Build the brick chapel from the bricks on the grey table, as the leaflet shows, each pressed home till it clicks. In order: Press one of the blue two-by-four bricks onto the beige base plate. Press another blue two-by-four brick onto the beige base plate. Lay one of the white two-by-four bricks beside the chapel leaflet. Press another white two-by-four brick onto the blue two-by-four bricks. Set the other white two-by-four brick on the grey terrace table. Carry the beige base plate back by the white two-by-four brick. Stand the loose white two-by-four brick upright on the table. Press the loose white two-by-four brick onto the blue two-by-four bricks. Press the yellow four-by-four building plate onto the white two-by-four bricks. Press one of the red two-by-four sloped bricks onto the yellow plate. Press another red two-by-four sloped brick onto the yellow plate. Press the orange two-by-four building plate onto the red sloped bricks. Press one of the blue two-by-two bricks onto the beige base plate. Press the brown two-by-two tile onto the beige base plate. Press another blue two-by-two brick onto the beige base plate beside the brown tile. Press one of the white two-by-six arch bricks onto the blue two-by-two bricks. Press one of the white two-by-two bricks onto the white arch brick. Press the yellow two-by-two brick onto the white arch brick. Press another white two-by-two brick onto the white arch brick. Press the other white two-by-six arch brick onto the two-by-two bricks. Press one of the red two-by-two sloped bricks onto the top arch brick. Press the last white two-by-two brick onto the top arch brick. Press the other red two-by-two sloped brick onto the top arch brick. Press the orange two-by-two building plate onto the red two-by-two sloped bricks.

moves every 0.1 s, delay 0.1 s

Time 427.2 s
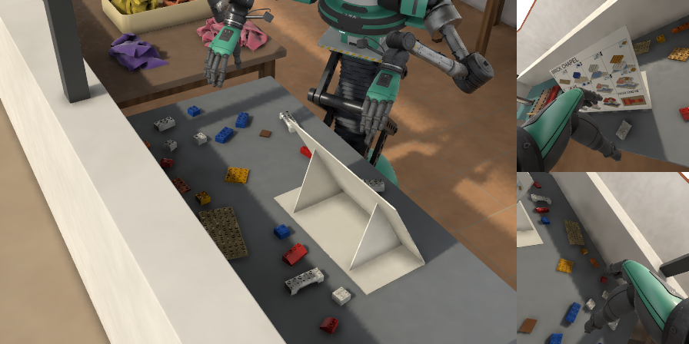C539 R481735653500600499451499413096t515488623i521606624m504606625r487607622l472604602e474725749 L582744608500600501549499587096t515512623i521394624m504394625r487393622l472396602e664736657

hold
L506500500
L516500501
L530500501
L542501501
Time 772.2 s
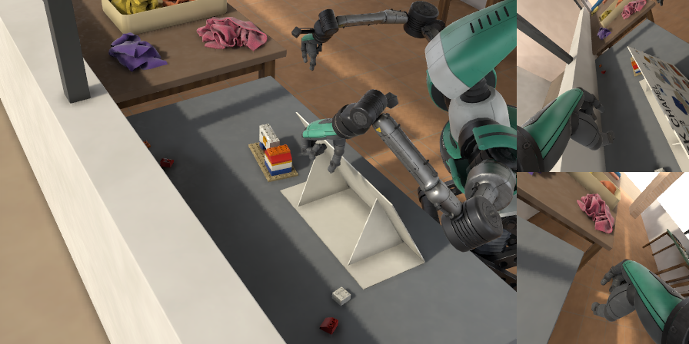C539 R547764724500600500468500595024t515520625i516574625m506543574r490540566l479539560e637724724 L539717520495600497563501422026t515482624i515425625m507457574r490460566l479461559e614723479

L505545449499529501500
L504549452499529501500
L504552454499529501500
L504554458499530501500e497505500
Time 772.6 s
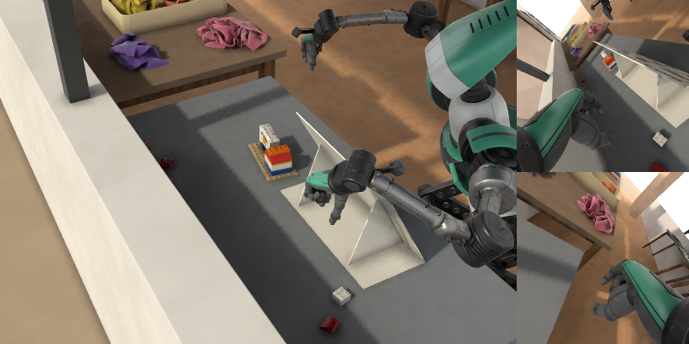C539 R547764724500600500468500595024t515520625i516574625m506543574r490540566l479539560e637724724 L542735499493600499527501404026t515482624i515425625m507457574r490460566l479461559e619730476

L504556461499530501500
L504558465498531502500
L504561468499531502500
L504558474499529502500
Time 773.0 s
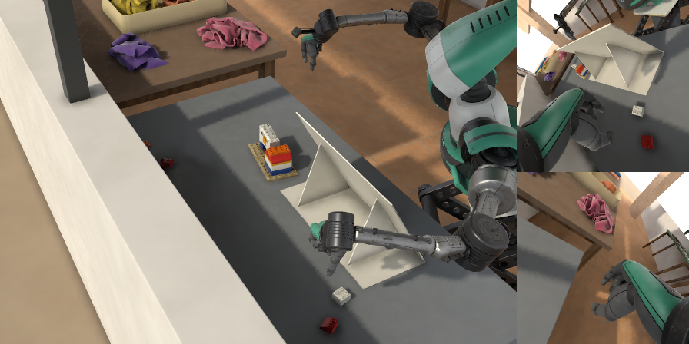C539 R547764724500600500468500595024t515520625i516574625m506543574r490540566l479539560e637724724 L543758482491600502485501401026t515482624i515425625m507457574r490460566l479461559e617733477

L504552479499525501500e486508508
L503541486499519501500e487504506
L502531492500513501500
L501521496500508501500
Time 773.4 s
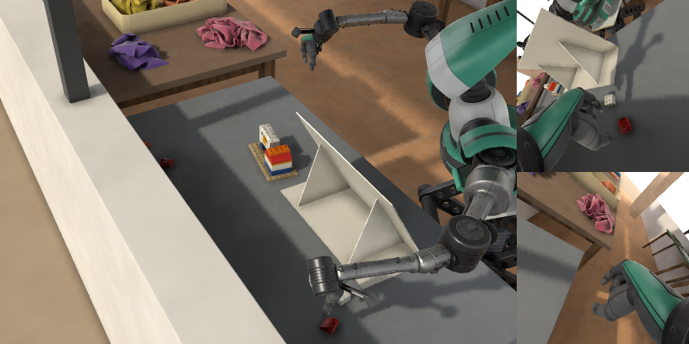C539 R546764724500600500468500595024t515520625i516574625m506543574r490540566l479539560e637724724 L545779473491599505452500412026t515482624i515425625m507457574r490460566l479461559e611736479

L500513498
L500506499
hold
hold
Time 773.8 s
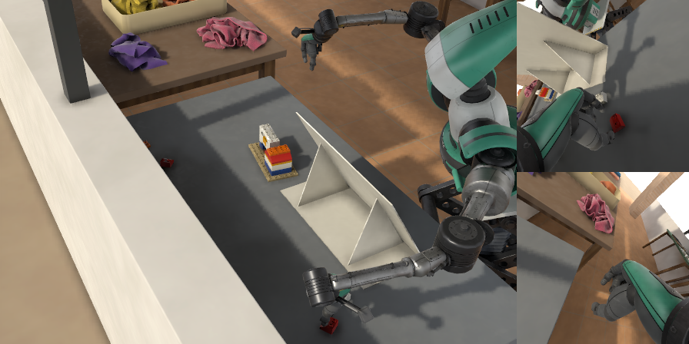C539 R547764724500600500468500595024t515520625i516574625m506543574r490540566l479539560e637724724 L545785472491599506446500416026t515482624i515425625m507457574r490460566l479461559e609738480

hold
L501509501
L502518501
L502521500
L500517500t500496500i500503500
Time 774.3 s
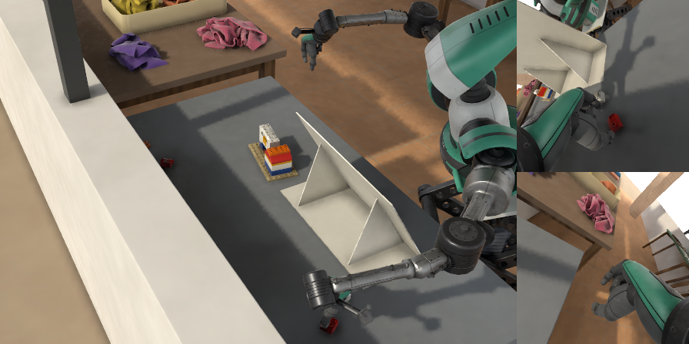C539 R547764724500600500468500595024t515520625i516574625m506543574r490540566l479539560e637724724 L546788473491599506446500416026t515482624i515425625m507457574r490460566l479461559e610739480

L500511500t500494500i500505500
L500507500
Lt500495500i500505500
L500502500t500496500i500505500
